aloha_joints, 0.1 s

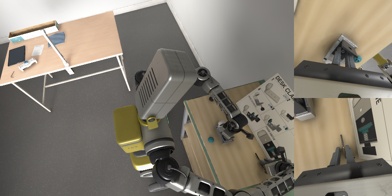R joints 73 36 -78 50 -77 79 -83, 572 -246 62, -2 42 -91, 100 4 0, 17. L joints 84 -2 -100 70 -92 79 9, 449 -69 59, 0 0 -100, -89 -45 0, 14. Torso joints 457. Base. Camera 42 -331 1106, 0 52 -86, 97 -20 -11
[1.466, -0.032, -1.752, 1.219, -1.607, 1.370, 0.163, 0.12, 1.273, 0.626, -1.353, 0.870, -1.344, 1.376, -1.454, 0.15, 0.457, 0.000, 0.000, 0.000]

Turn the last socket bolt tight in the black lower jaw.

[1.464, -0.031, -1.748, 1.219, -1.610, 1.372, 0.442, 0.00, 1.273, 0.625, -1.353, 0.870, -1.344, 1.376, -1.454, 0.15, 0.457, 0.000, 0.000, 0.001]
